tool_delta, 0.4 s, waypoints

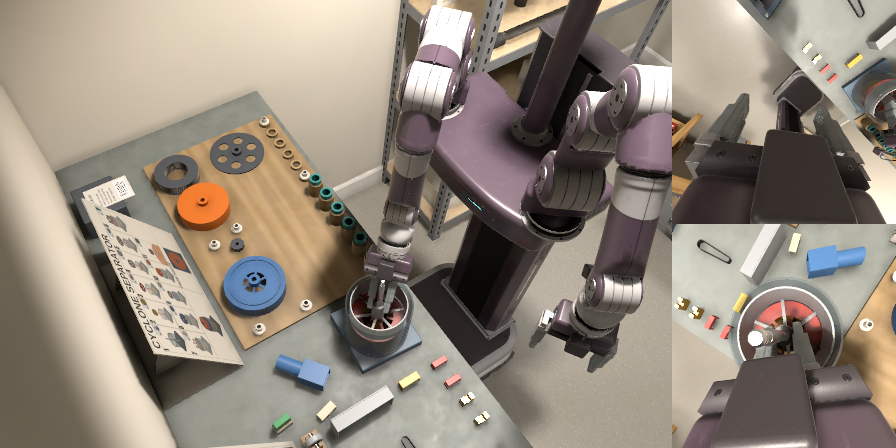R 110 1171 596, -17 82 -54, -95 1 31, 26. L 416 992 414, 0 100 -1, -90 0 44, 94. Base. Camera 1313, 1 82 57, 100 -1 0

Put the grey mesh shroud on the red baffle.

R497501501499499500510 L500500500 B500500500
